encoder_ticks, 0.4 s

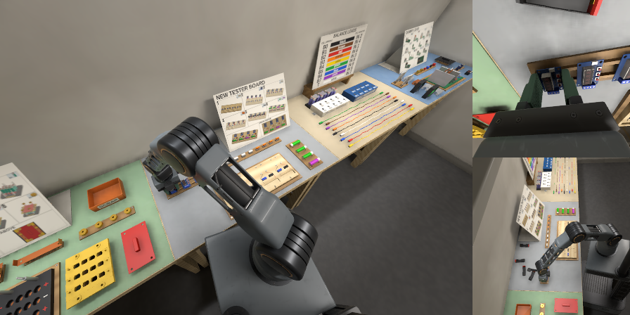R joints -37 50 93 0 37 24, 458 297 31, 0 0 -100, 21 -98 0, 36. Torso joints 526. Base. Head -19 53. Camera 11 143 746, 57 -20 -80, -32 -95 0
1630,2613,3105,2048,2469,2326,36,526,0,0,2048,1834,2648

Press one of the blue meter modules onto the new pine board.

1674,2508,3227,2049,2453,2282,0,526,0,0,2048,1833,2648
